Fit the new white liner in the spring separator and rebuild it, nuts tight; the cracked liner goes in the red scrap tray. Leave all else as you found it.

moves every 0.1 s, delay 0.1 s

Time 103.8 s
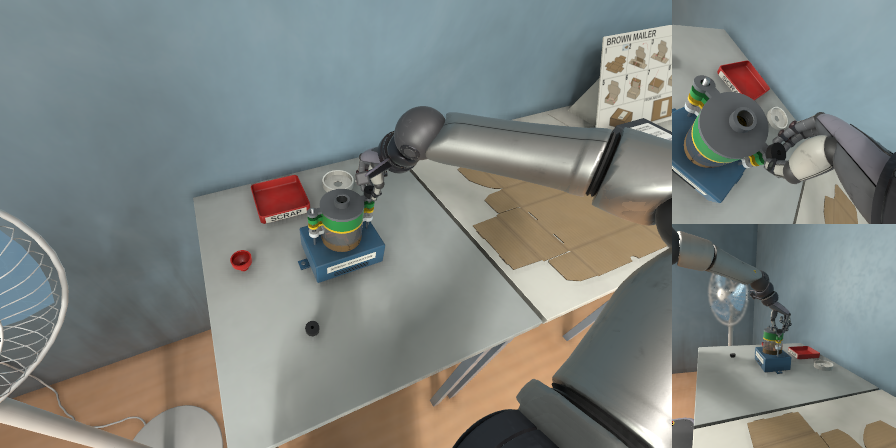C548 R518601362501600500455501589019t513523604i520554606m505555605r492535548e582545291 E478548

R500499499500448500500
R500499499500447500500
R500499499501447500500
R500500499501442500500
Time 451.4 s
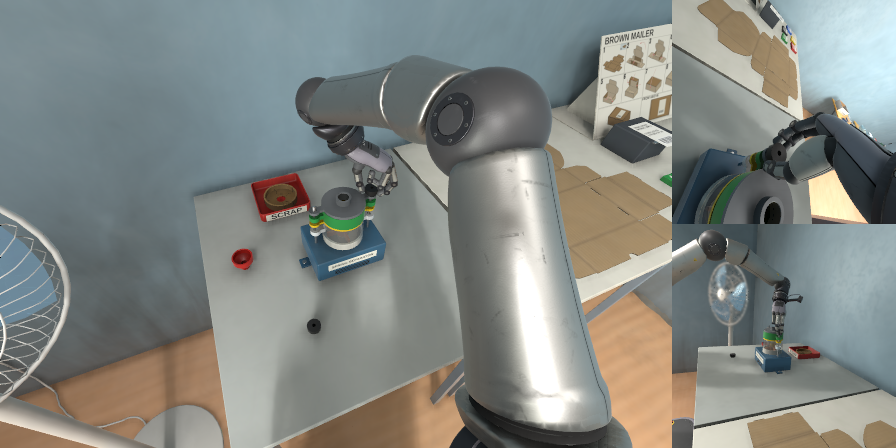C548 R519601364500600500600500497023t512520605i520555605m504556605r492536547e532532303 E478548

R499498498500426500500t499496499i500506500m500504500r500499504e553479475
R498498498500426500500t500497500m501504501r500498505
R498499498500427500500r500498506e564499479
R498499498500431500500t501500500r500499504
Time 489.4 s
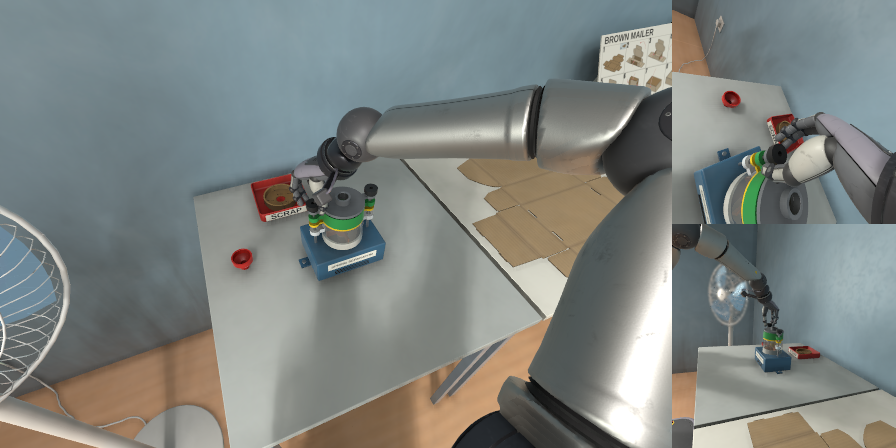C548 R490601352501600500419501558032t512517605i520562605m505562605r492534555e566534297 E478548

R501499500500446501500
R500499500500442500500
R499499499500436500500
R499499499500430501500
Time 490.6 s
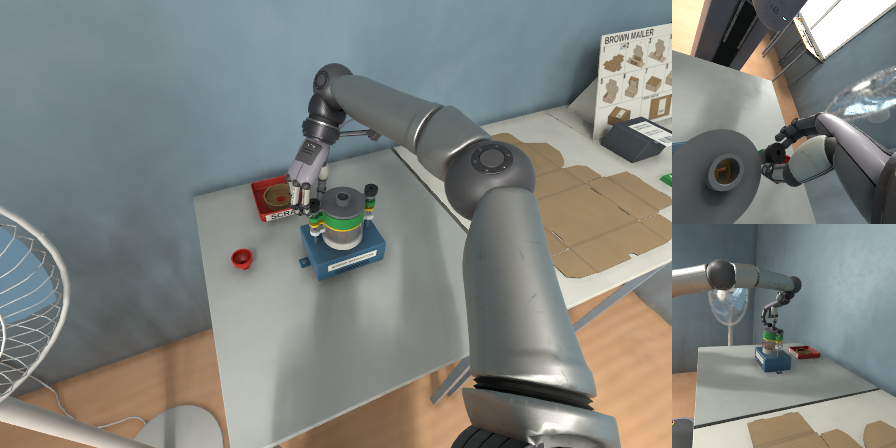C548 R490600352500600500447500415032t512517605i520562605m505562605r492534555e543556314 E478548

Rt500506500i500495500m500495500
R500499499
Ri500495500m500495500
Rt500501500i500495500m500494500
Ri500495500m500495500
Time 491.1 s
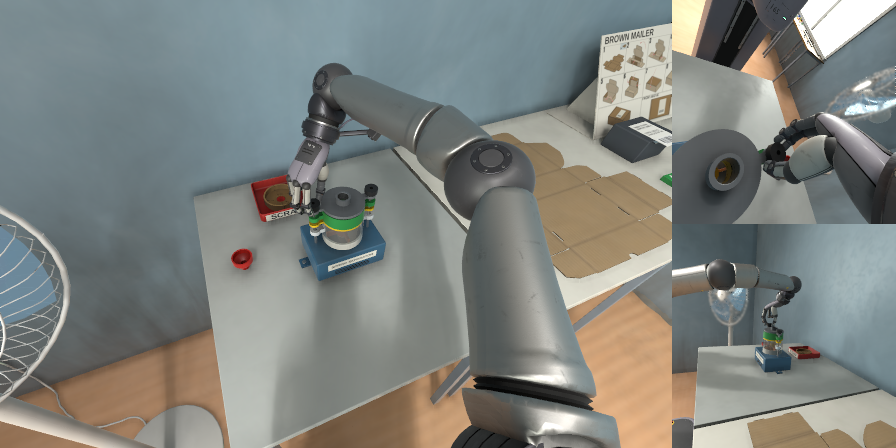C548 R490600352501600500447500415024t512521605i520557605m505557605r492534555e543556314 E478548

Rt500501500i500499500m500499500
Rt501510498i499497499m500497498r500500499
Rt502518495i499494498m500494497r500500498
Rt502522493i498491497m500490496r500500497
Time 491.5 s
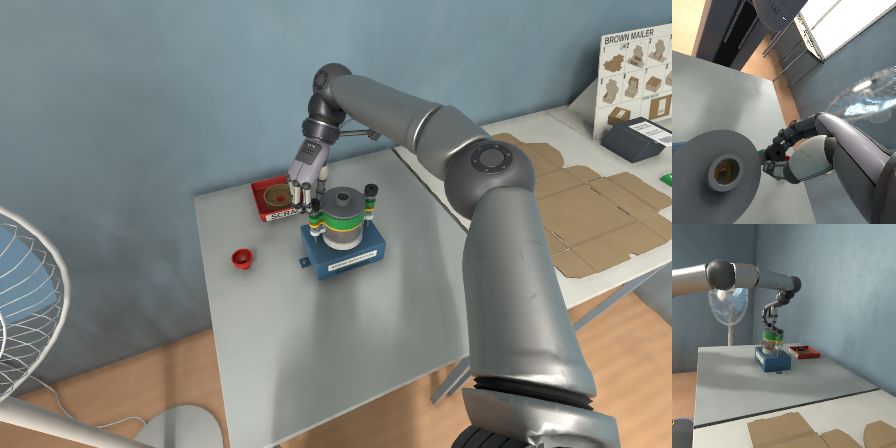C548 R491600352501600500447500415022t512521605i520555606m505555606r492534555e543556314 E478548

Rt502520493
R499499498500513500500i498489497m500489496r500500498
R500499499501535501500r500500498
R500499499501557501500t502520494i499490497r500500498
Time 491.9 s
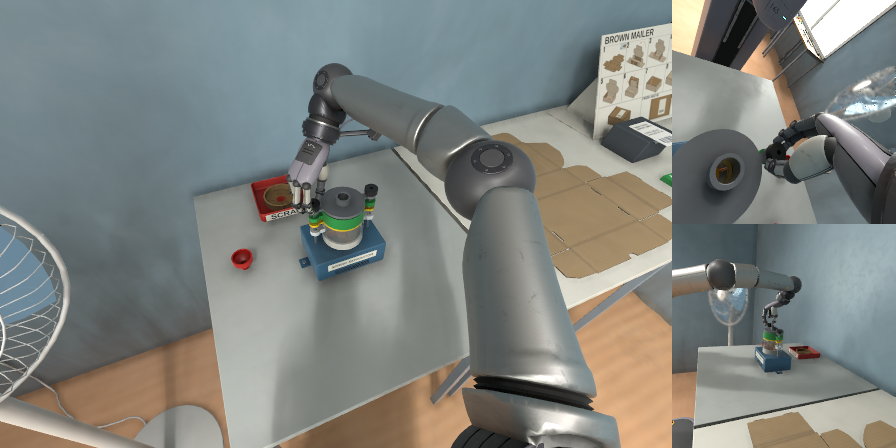C548 R491601352501600500442501419019t512523604i520555605m505555605r492534552e547555313 E478548

R500499499501570501500
R500500499500572501500r500500498e558486474
R500500499500567502500
R500499499500560502500
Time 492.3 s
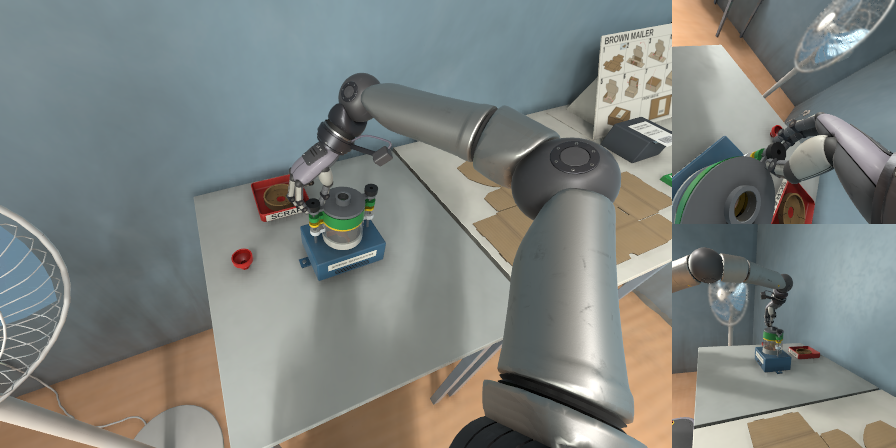C548 R491601352502600501405502469019t512523604i521555605m506555606r492534550e561551308 E478548

R499499499501555502500r500501498
R499499499501552501500
R499500499501551501500e493457477
R499500499500551501500
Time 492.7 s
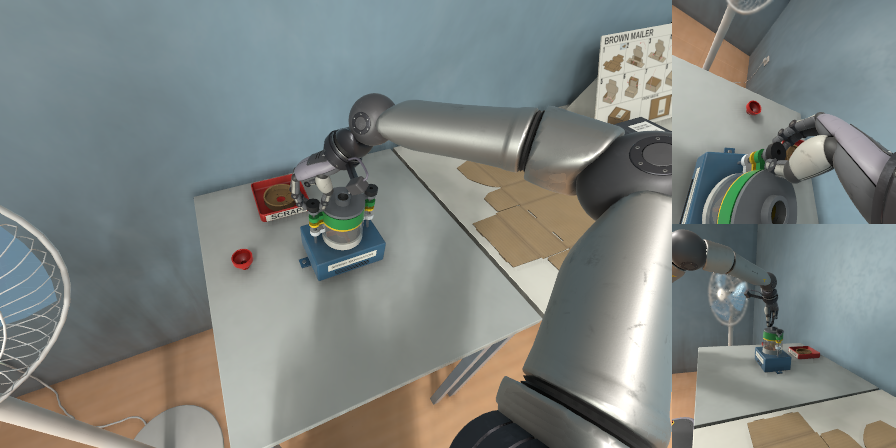C548 R490601352501600500406501533019t512523604i521554605m506555606r492534548e569544301 E478548

R499499499500551501500t503520493r500501499
R500499499500551501500e442438470
R500499499500551501500
R500499499501552501500
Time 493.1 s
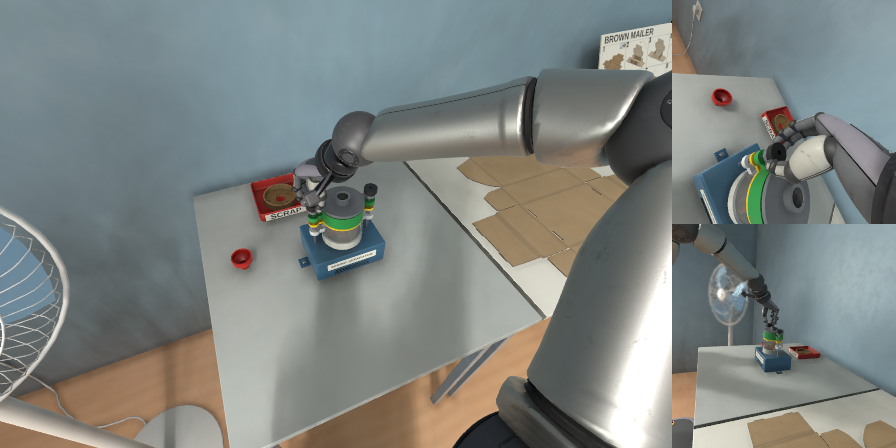C548 R490601352501600500437500578019t511523604i521554605m506555606r492535547e558525293 E478548

R500499499501554500500t505520493m499489495r500501500
R500499500501560500500
R500499500501567500500e429496485
R500499500501572500500
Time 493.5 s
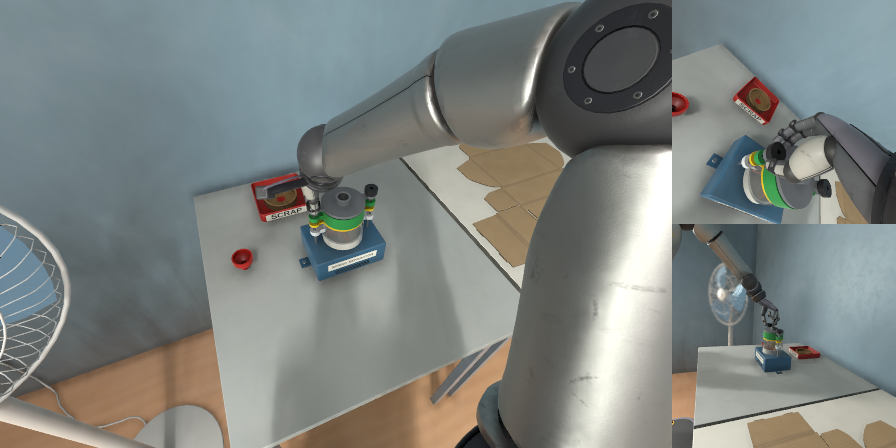C548 R491601352500600500491500600019t513523604i521555605m505555605r492536547e534513283 E478548

R499499499501575500500
R499499499500576500500e449525513
R499500499500576500500
R499500499500576501500t502521493m500492497
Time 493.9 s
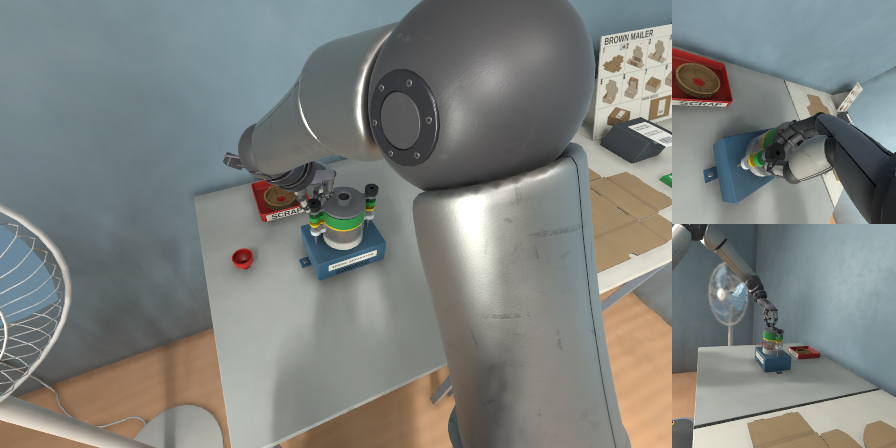C548 R491601353500600501566499575019t514522605i521554605m505553605r492536547e515517283 E478548

R499500499500576501500e473544532
R499500498500563500500
R499500498499541500500
hold
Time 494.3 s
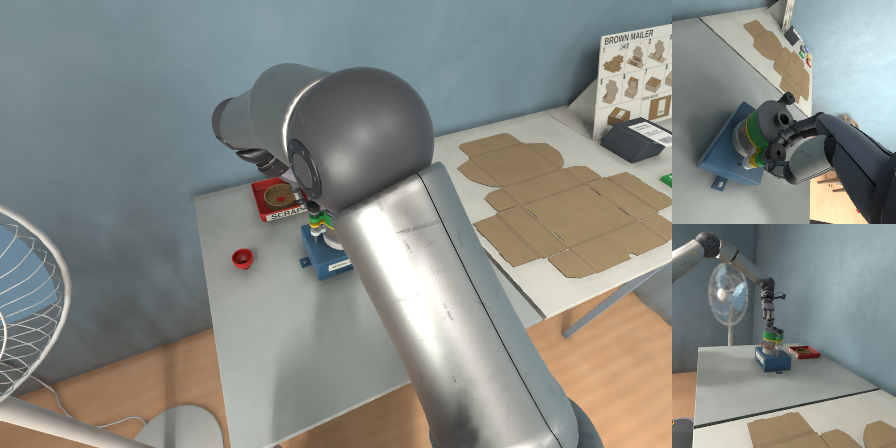C548 R491601352500600501600500502019t512522604i521553605m505554605r492536547e505529291 E478548

hold
hold
hold
R500499499500497500500t502516496i498493498m499493497
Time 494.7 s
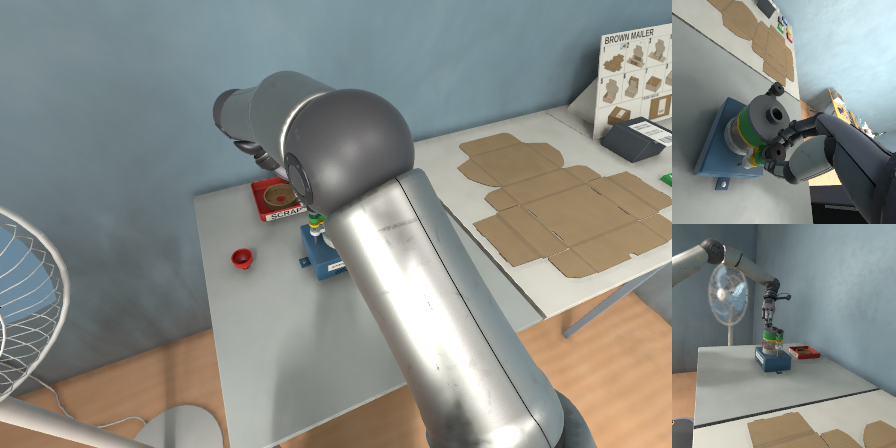C548 R491601352500600500599500485019t513522604i521554605m505554605r492536547e503533294 E478548

R500499499500490500500t501505499i499498499m500497499
R500499499500471500500t500499500i500501500m500501500
R500499499500450500500t500498500i500502500m501502500e513469477
R500499499500434500500t500497500i500503500m500503500
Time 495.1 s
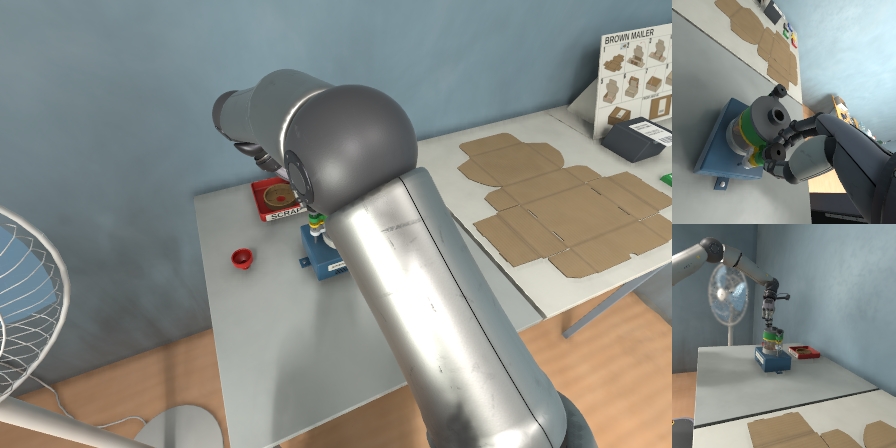C548 R491601352500600500600500495021t513521605i520555605m505555605r492536547e504531292 E478548

R499499499500427499500t500496500i500504500m500504500e531461473
R499499499500424499500t499495500i500506500m500506500r500499504
R499499498500424500500t499497500r500497505
R498499498500424500500t500499500r500498505e554477490
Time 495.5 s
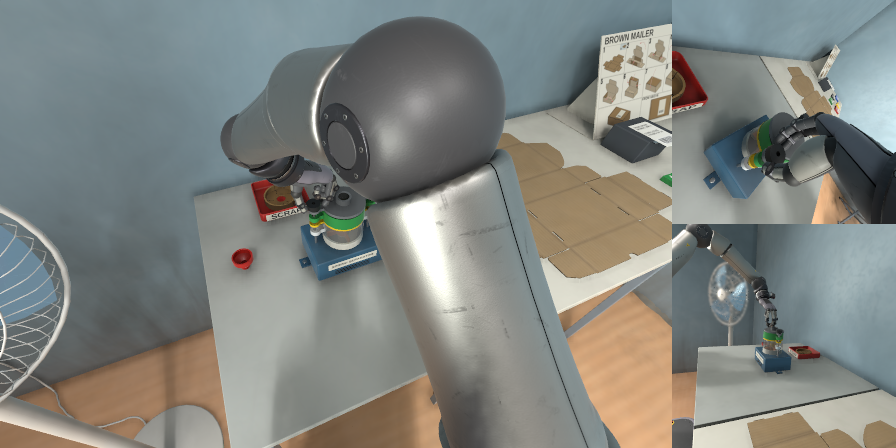C548 R491601353501600500576499565030t513517605i520559605m505559605r492536547e512519284 E478548

R498500497500426500500t500501500r500499505
R498500497500433500500
R499500498500441500500r500500503e568507515
R499499499500446500500
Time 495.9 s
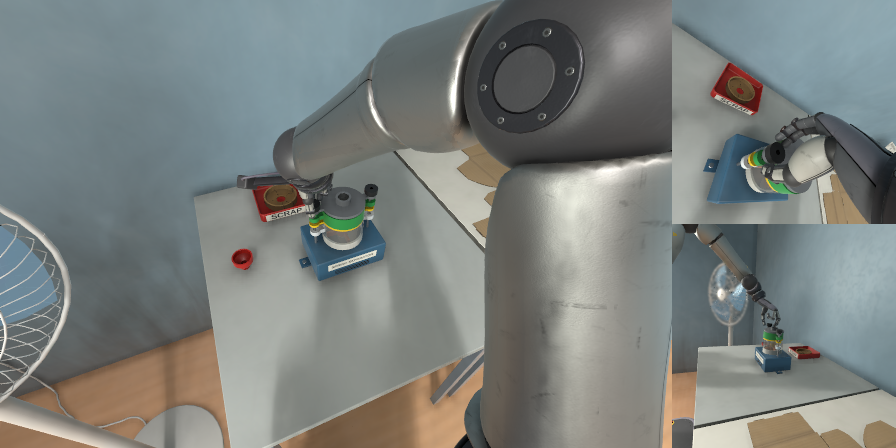C548 R491601352501600500504500600033t513516605i520562605m505562605r492534554e530513282 E478548

R499499499500449500500
R499499500500450500500
R500500500501450500500
R500499501501450500500
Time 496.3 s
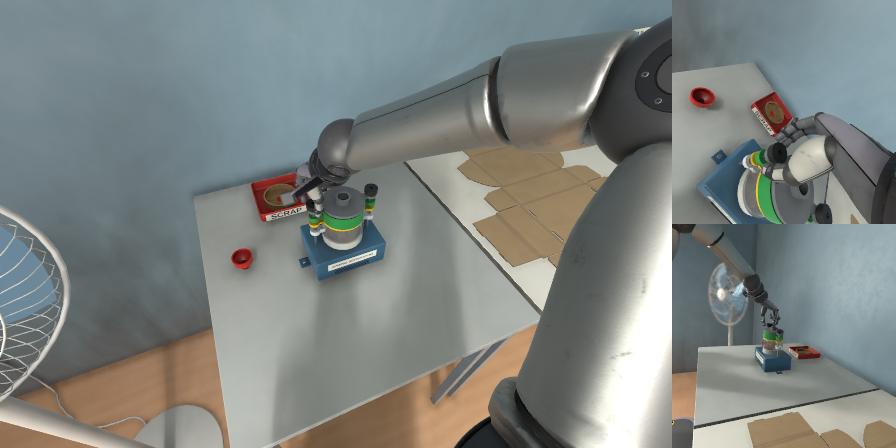C548 R490601352501600499448501585033t513516605i520562605m505562605r492534555e553521290 E478548

R501499500501450501500
R502499500500450501500
R502499500500449500500
R501499500500446500500
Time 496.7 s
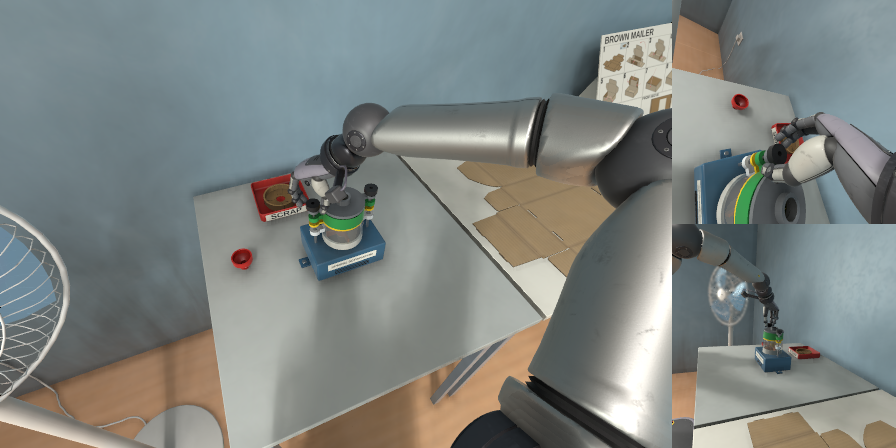C548 R490601352501600500408501539033t513516605i520562605m505562605r492534555e569544301 E478548

R500499500501442500500
R499499499500435501500
R498499499500429501500
R498499498500425501500
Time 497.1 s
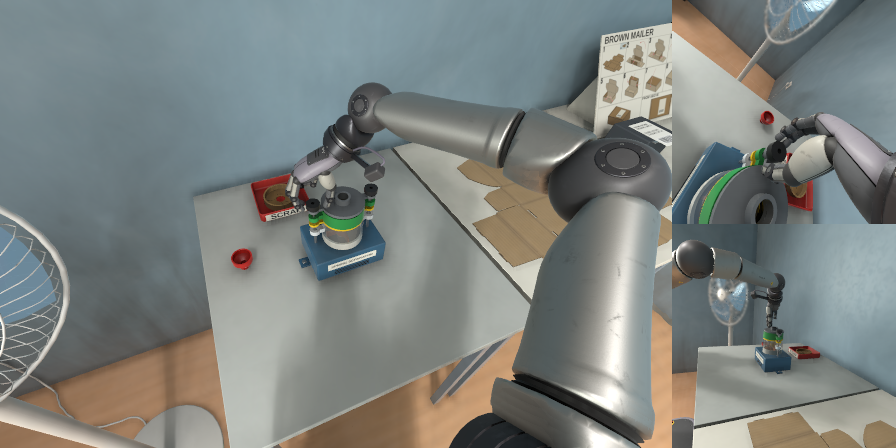C548 R491601352501600500401501485033t513516605i520562605m505562605r492534555e564550306 E478548

R498499498500428501500
R499499498500447501500
hold
R500499498500488500500
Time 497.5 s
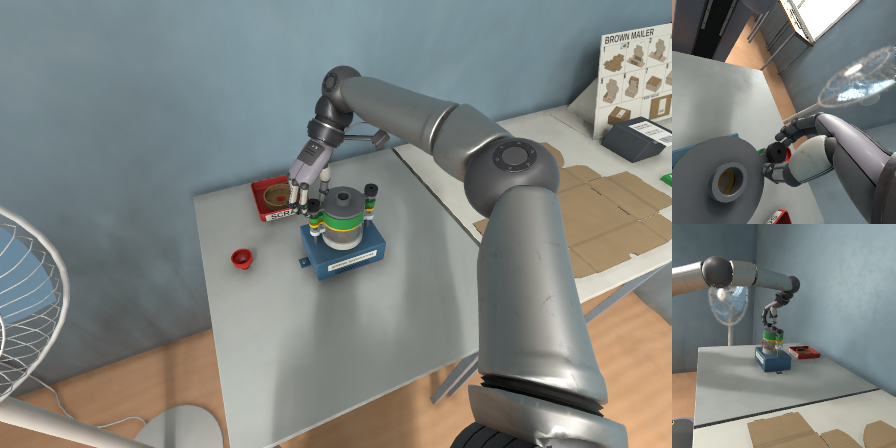C548 R490601352500600501439500420033t513516605i520562605m505562605r492534555e546555313 E478548

hold
R500499499500499499500
hold
hold
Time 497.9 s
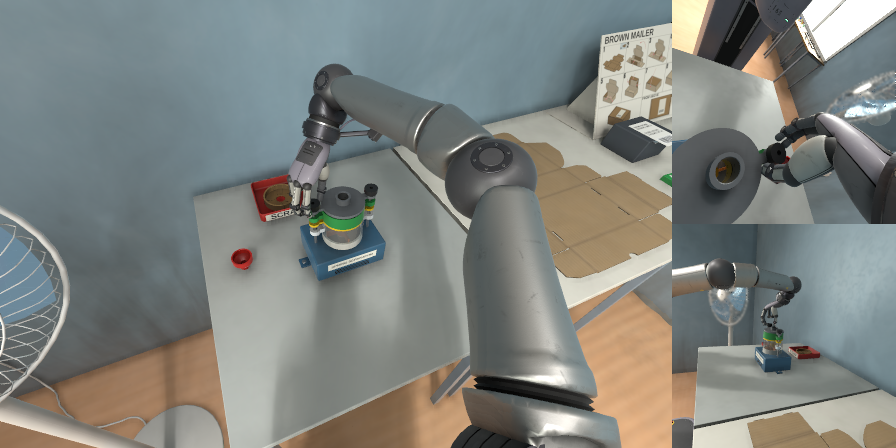C548 R490601352500600500448500414033t513516605i520562605m505562605r492534555e543555314 E478548

hold
Rt500506500i499495500m500495500
hold
Ri500495500m500494500
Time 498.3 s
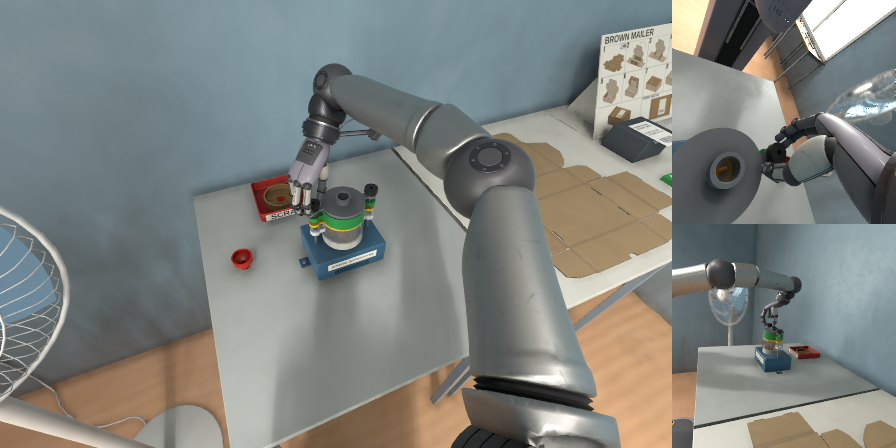C548 R491601352500600500448500414028t513519605i520560605m505560606r492534555e543555314 E478548

Rt500505500i500495500m500494500
Rt500500499i500495500m500494500
Ri500497500m500500499
Rt500508498i499497499m500496498r500500499
Rt501517496i499495498m499493497r500500497
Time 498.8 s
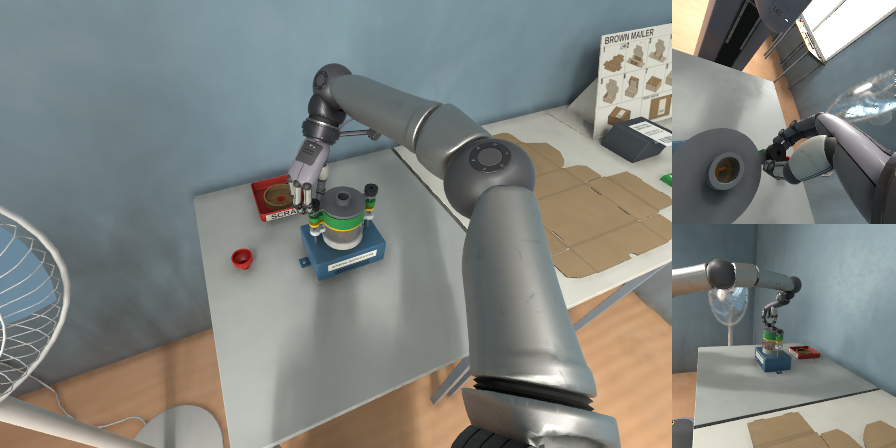C548 R491601352500600500448500414022t513520604i520555606m506556606r492534555e543555314 E478548

Rt502519495i499493498m499491497
Rt501514496i499494498m500493497
R499499498500513500500r500500498e515501499
R499499499500536500500r500500498
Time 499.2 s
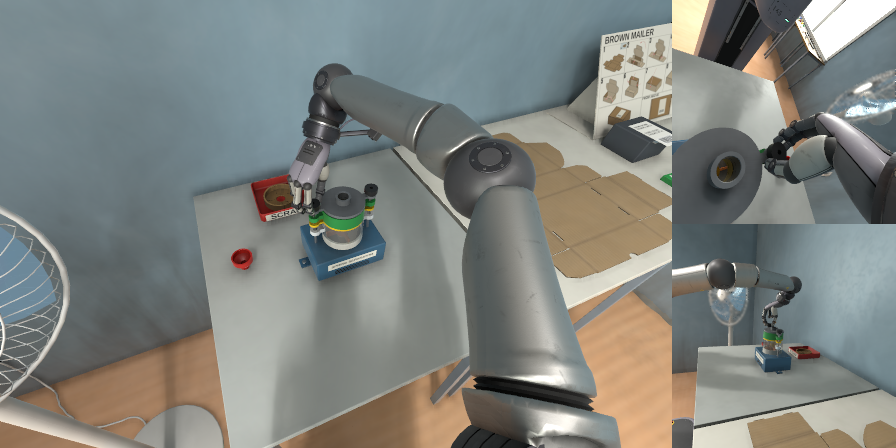C548 R491601352500600500448500414019t513523604i520555605m505556605r492534553e543555314 E478548

R499499499501559500500r500500498
R500499499501572500500
R499499498500573501500t502515496i499492498m499491497r500500498
R499499499500567502500t502516495i499491497e547485473
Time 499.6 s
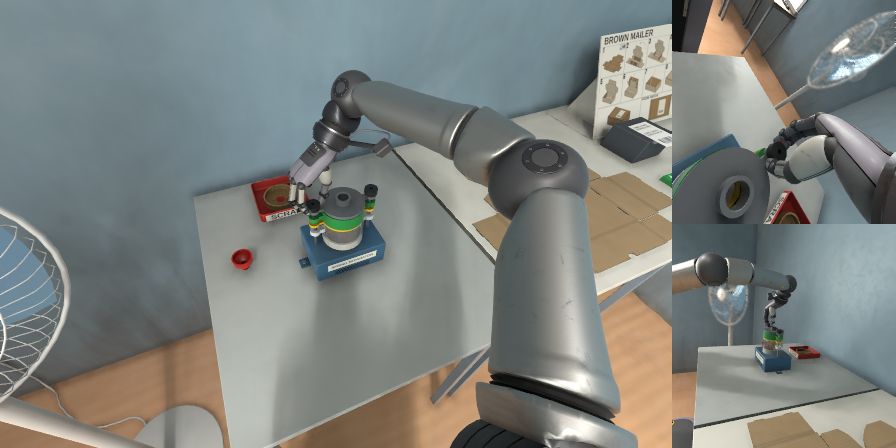C548 R491601352502600501413502450020t512524604i520556605m506556605r492534550e557553311 E478548

R499499499500560503500t502518494i499490497m499489496r500501498
R499499499501555502500r500501498
R499499499500553502500
R499499499500553501500r500501499
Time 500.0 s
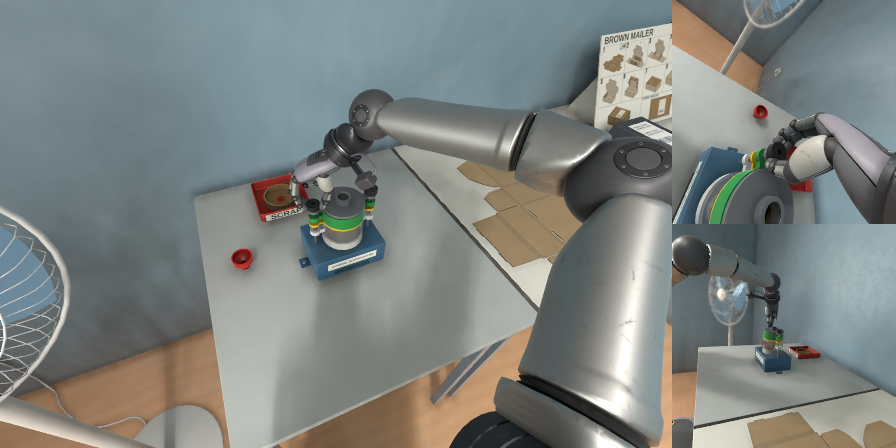C548 R491601352501600500402501519019t513524604i521555605m505555605r492535548e569547303 E478548

R498499499500552501500e474444475
R499499499500552501500
R499499499500552501500e439438469
R500498500500553501500
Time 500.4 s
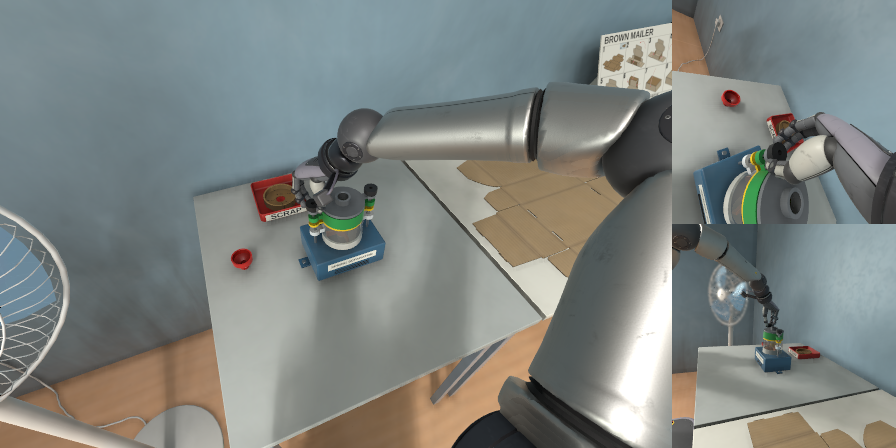C548 R490601352501600500428501569019t512523604i520554605m505555605r492536547e563530295 E478548

R500498500501555500500e420456468
R500499500501559500500
R500499500501565500500
R500499500501571500500e428499488
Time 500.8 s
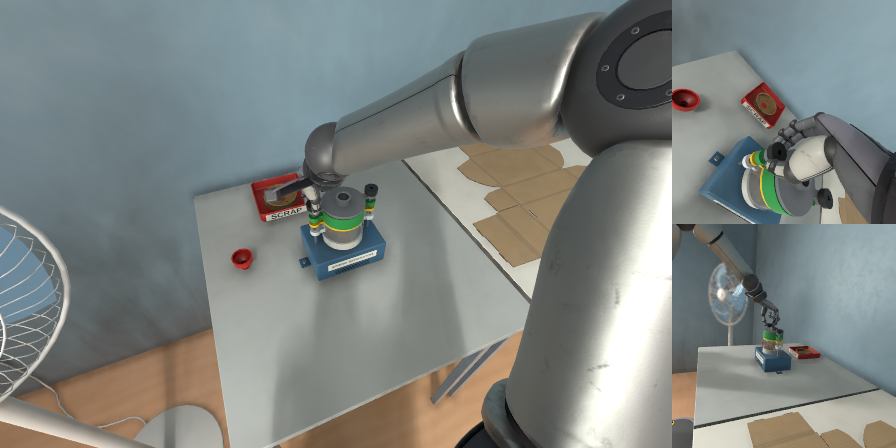C548 R491601352501600499479501598019t512523604i521555605m505555605r492536547e539515285 E478548

R500499500501576500500t503516495i498493498m500492497
R500499499501578500500t502515496i498494498m500494498e443521508
R500499499501579500500t502517495i498493498m500494498
R499499498501579500500t502520494m500493497
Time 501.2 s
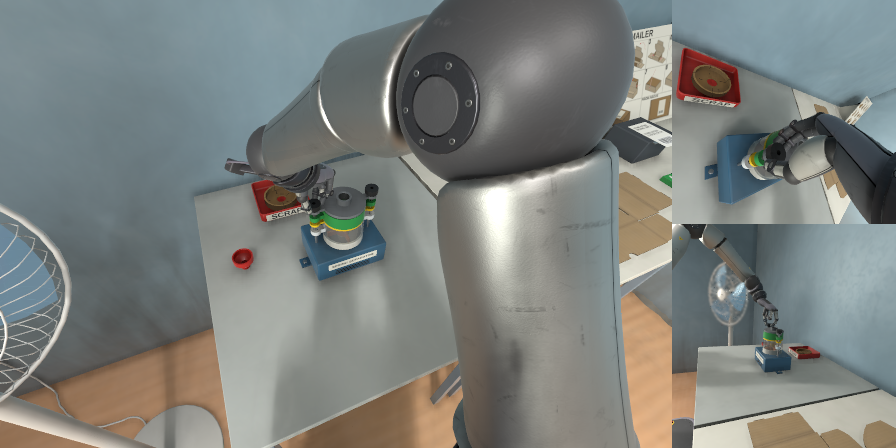C548 R491601353500600500557500582019t513522604i520554605m505554605r492536547e518516283 E478548

R499499498500579500500t502521493i499492498e467542530
R499500498500579501500
R499500498500566501500m500492497
R500499498499542500500
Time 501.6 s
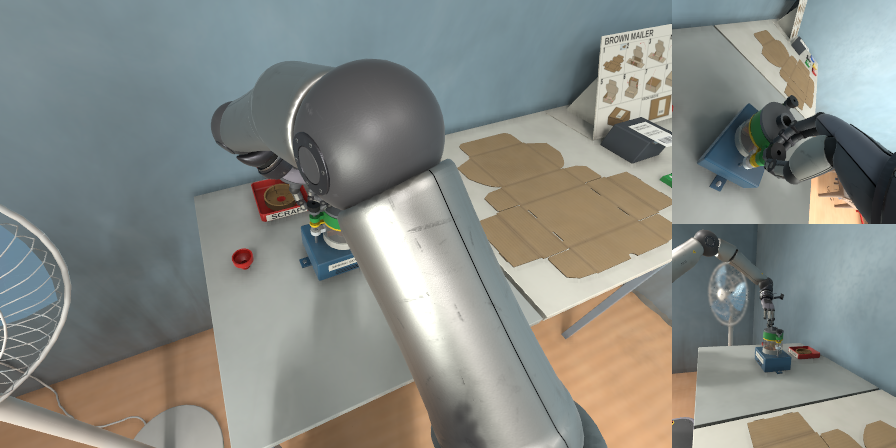C548 R491601352500600501600500509019t513523604i520555605m505555605r492536547e506528291 E478548

R500499498499520500500
hold
hold
Rt501513497i499494498m500494498
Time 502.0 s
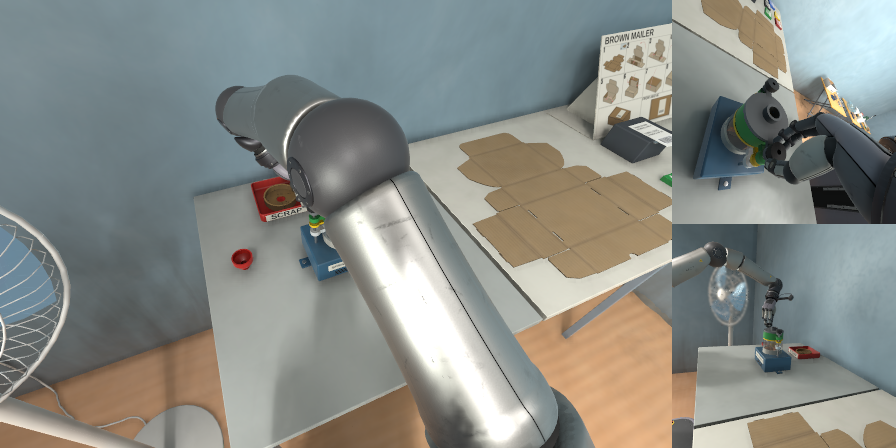C548 R491601352500600500596500473019t513523604i520555605m505555605r492536547e504535296 E478548

Rt501515496i498493498m500493498
Rt501512497i499494498m500494498
R500499499500497500500t500505499i500498499m500498499
R500499499500490500500t500499500i500501500m500501500
R500499499500470500500t500498500i500502500m500502500e504480486
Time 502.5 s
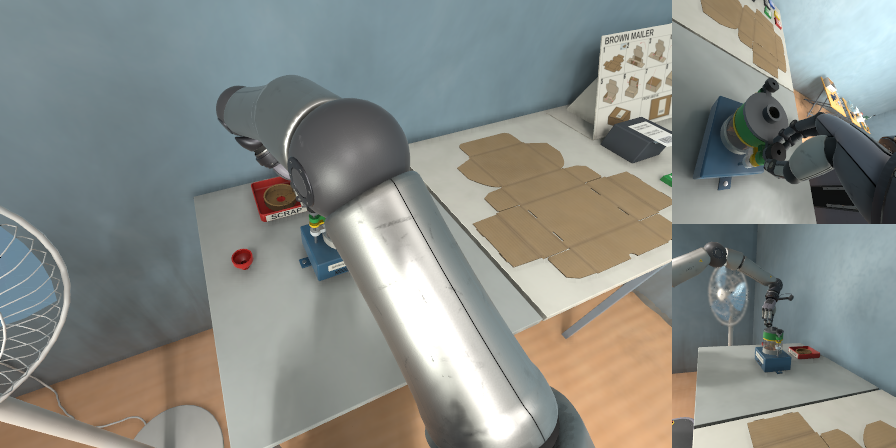C548 R491601352500600500597500475021t513522604i520556605m505556605r492536547e504535295 E478548

R500499499500449500500t500497500i500503500m500503500
R500499499500433500500t500496500i500504500m500504500e518459470
R500499498500425499500t500495500i500505501m500505500r500499504
R499498498500422499500t500497500i500504500r500498505e537461472
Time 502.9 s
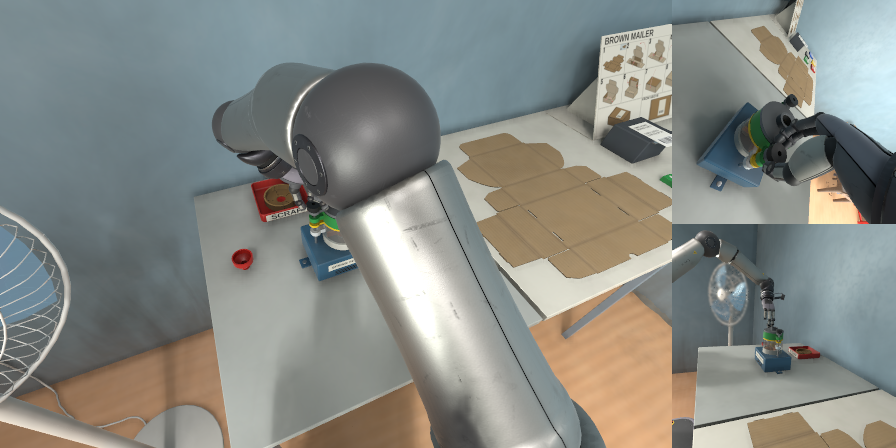C548 R491601353500600500596500527028t513518605i520559605m505559605r492536547e506527290 E478548

R499499498500422500500r500498505
R498499498500422500500r500499505
R498500497500423500500e560482495
R498500497500429500500
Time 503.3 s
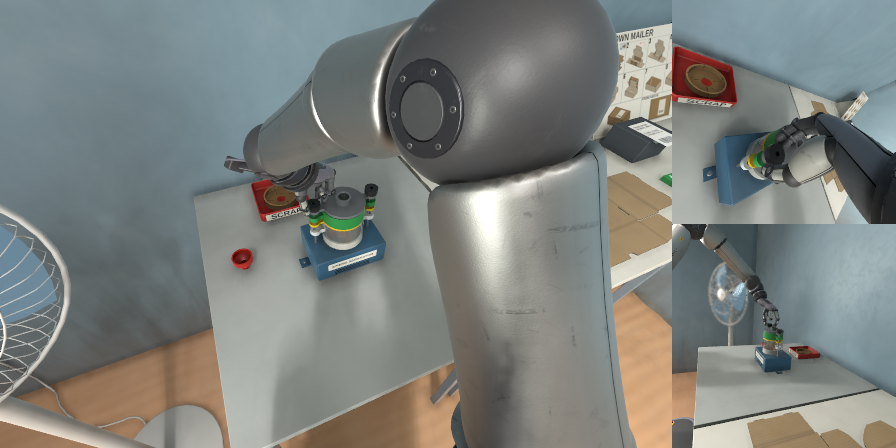C548 R491601353501600500542500591034t513516605i520562605m505562606r492533554e518515282 E478548

R498500497500436500500
R499500498500443500500t500501500
R499499499500446500500
R499499499500448500500
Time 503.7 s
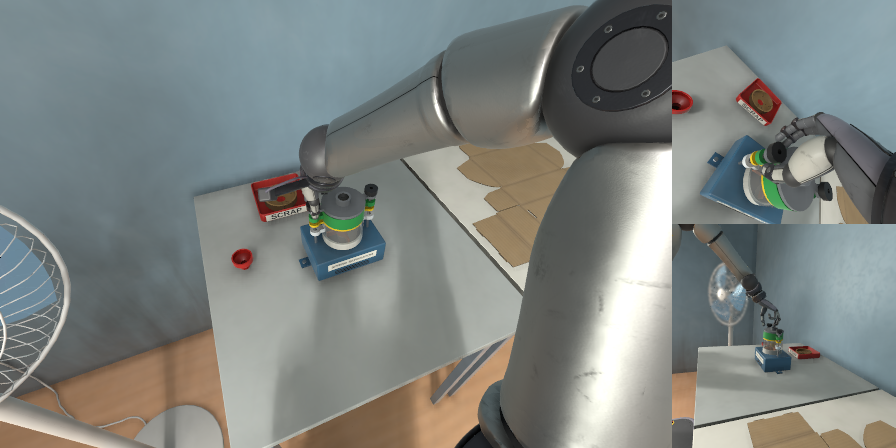C548 R490601352501600500465501594033t513516605i520562605m505562606r492534555e545516287 E478548

R500499500500449500500
R501499501500449500500
R501499501501448500500
R501499501501448501500
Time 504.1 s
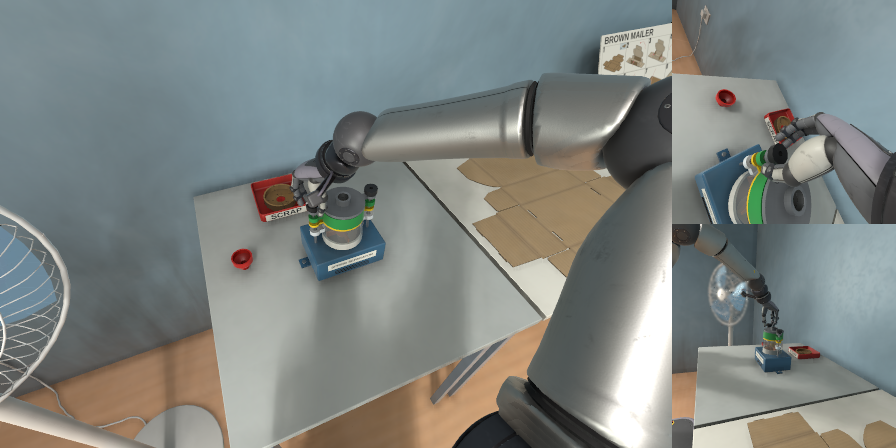C548 R490601352501600499424501566033t513517605i520562605m505562606r492534555e562529295 E478548

R501499500501447501500
R501499500500445501500
R500499499500441500500
R499499499500434500500
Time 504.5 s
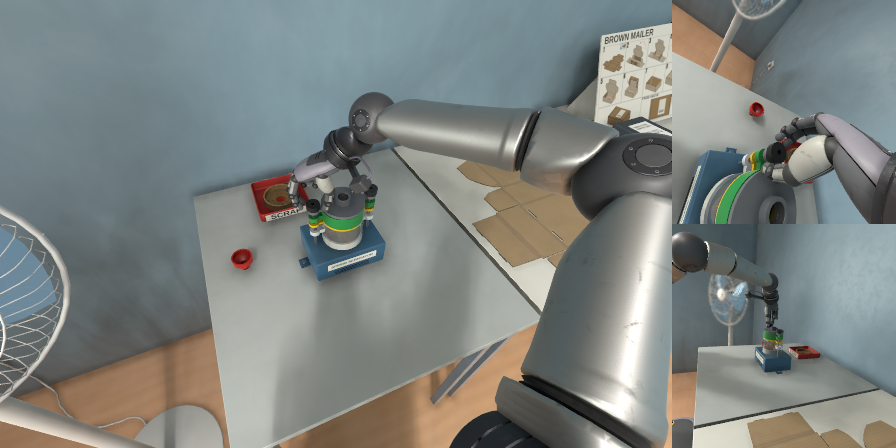C548 R490601352501600500401501513033t513517605i520562605m505562606r492534555e569546302 E478548

R499499499500428501500
R498499499500423501500e439520527
R498499498499425501500
R499499498499445501500
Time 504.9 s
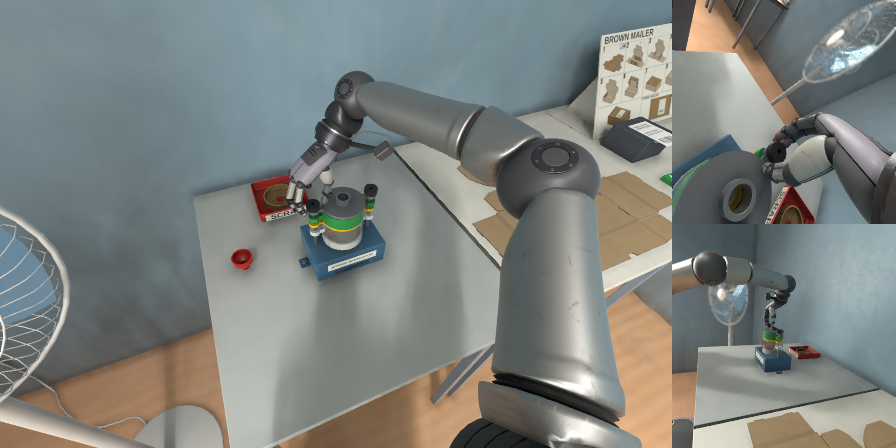C548 R491601352501600501421501439033t513517605i520562605m505562606r492534555e556553311 E478548

hold
R500499498500488500500
hold
hold
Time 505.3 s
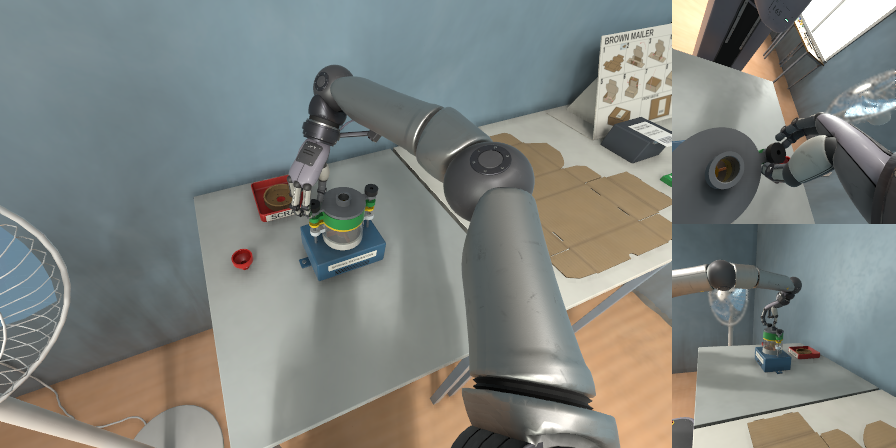C548 R490601352500600500449500414033t513517605i520562605m505562606r492534555e543556314 E478548

hold
Rt500505500i500496500m500494500
R500499499
Ri500496500m500494500
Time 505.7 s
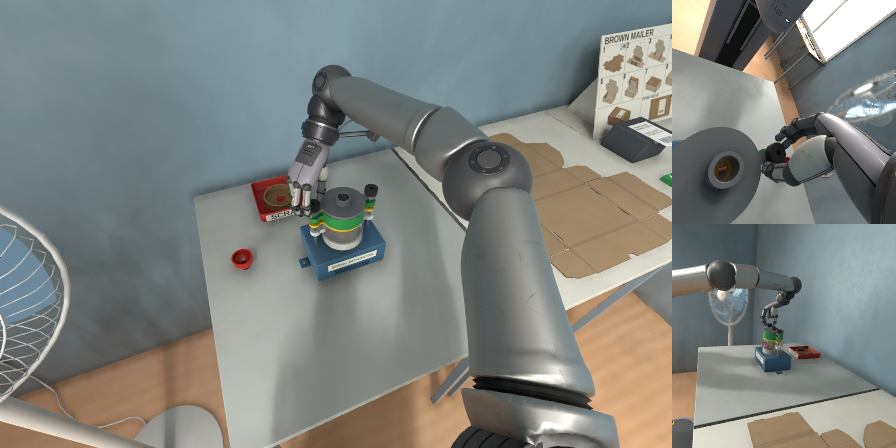C548 R490601352500600500449500414028t513519605i520560605m505560606r492534555e543556314 E478548

Rt499500500i500496500m500494500
Ri500496500m500494500
Ri500496500m500499499
Ri500496500
hold
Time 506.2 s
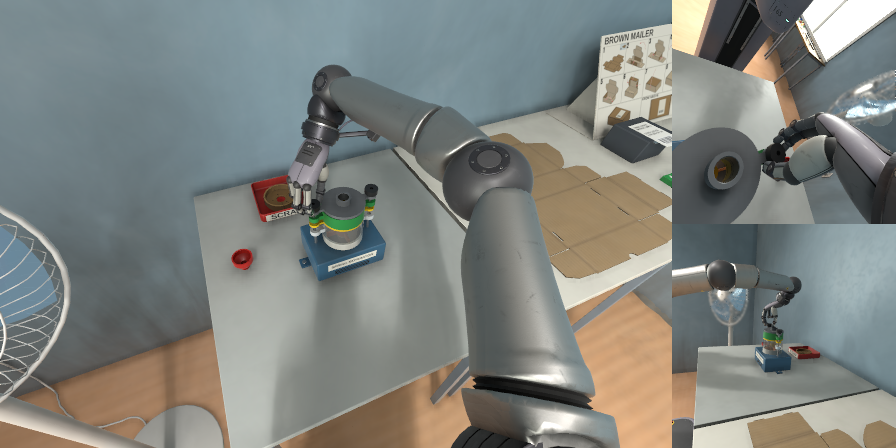C548 R490601352500600500449500414023t513519605i520555605m505555606r492534555e543556315 E478548

Rt501508498i499497499m500494498
Rt501516496i498494498m500490497r500500498
Rt501518495i498492497m500489496
Rr500500497
R500499499500513500500
R500499500501536499500r500500498
R500499500501557499500r500500498
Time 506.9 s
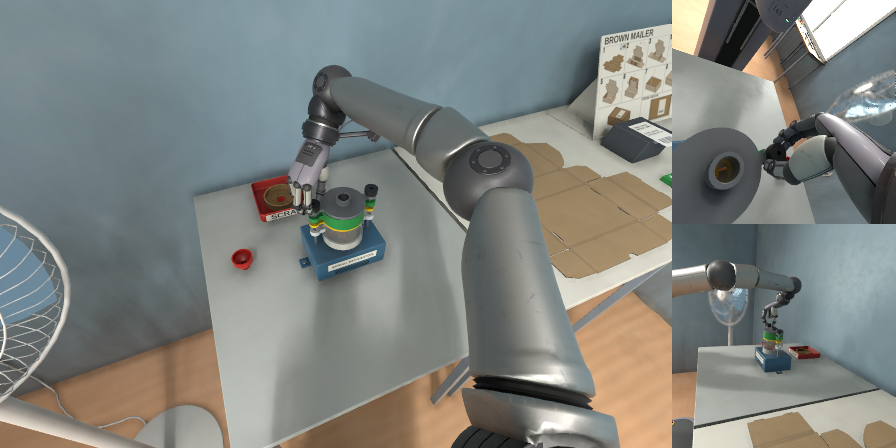C548 R491601352500600500447500415020t513522604i520554605m506554605r492534552e543556314 E478548

R500499500501571500500t501518495i499491498m499488496r500500498e564487477
R500499499501573501500i499491497r500500498
R500499499500569502500r500501498
R500499499500563503500m499487495r500501498
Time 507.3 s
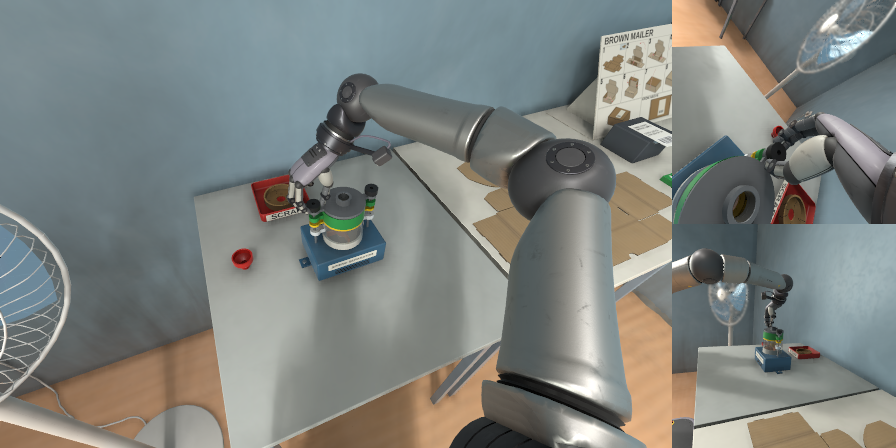C548 R491601352503600501406503467020t513522604i520555605m506555606r492534550e561552309 E478548

R500499499500557502500e522475477
R500499499501554502500
R499499499501552501500r500501499
R499499498501552501500
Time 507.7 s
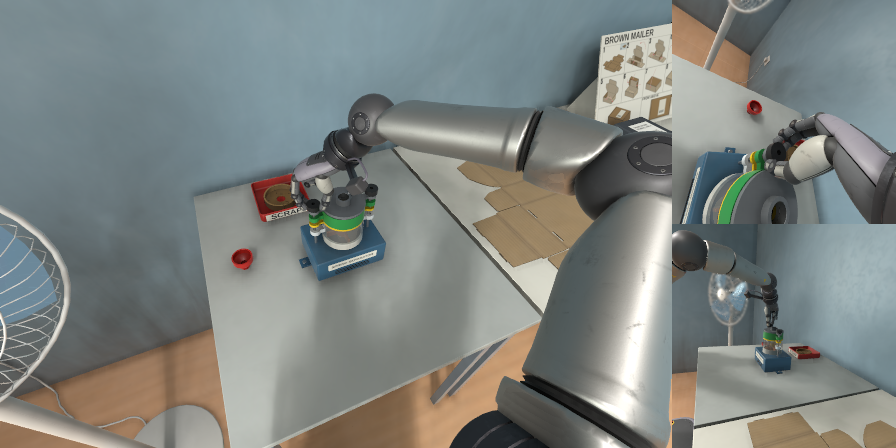C548 R491601352502600500406502533019t512522604i520554605m505555606r492535548e569544301 E478548

R499499498501552501500
R500499499501552501500e441438469
R501499499501552501500t504518494i499493498r500501499
R501499499500554501500
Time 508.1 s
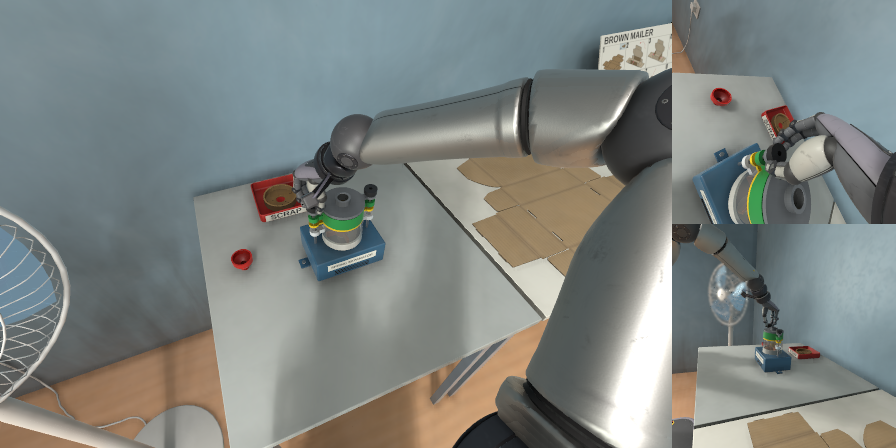C548 R490601352501600500438501579019t510522604i520553605m505555606r492536547e558525293 E478548

R501499499500558500500
R500499499501564500500
R500499499501570500500e427498487
R499499499502575500500
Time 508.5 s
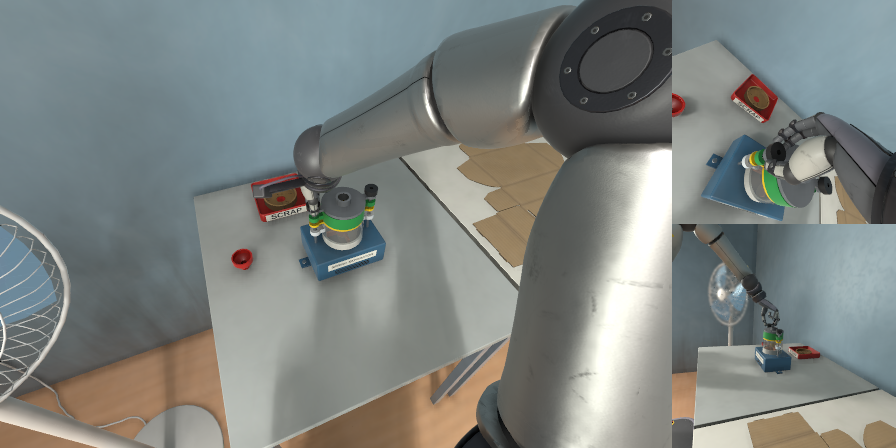C548 R491601352501600499496501600019t513522604i521554605m505554606r492536546e534514284 E478548

R499499499501577500500e443520507
R499499498501578500500
R499500498501578500500e458535523
R499500498501578500500
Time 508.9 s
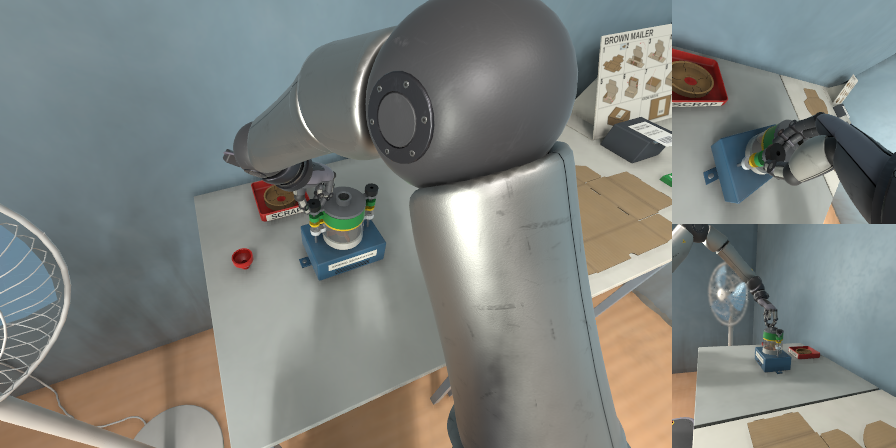C548 R491601353500600500579499561019t513521604i521553605m505553606r492536546e511521286 E478548

R498500498500577501500
R498499498500564501500
R498499498500541500500
hold
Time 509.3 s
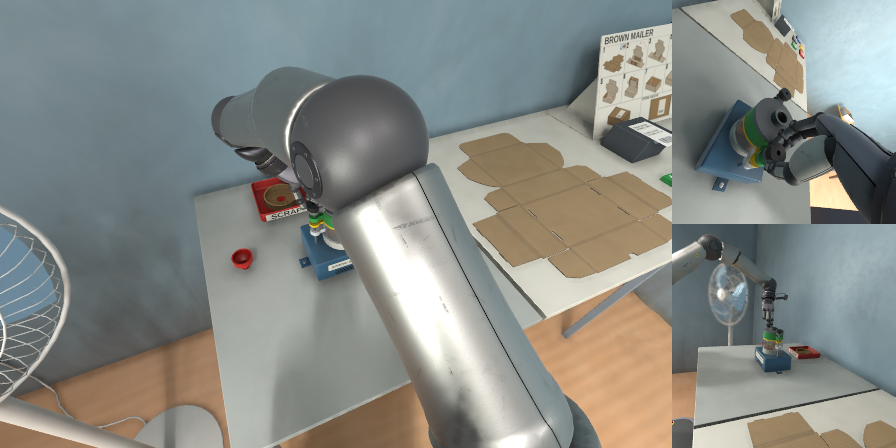C548 R491601352500600501600500493019t512522604i521553605m505554606r492536546e504531293 E478548

R499499499500507500500
hold
hold
R499499499500496500500t501514497i499494499m500491496
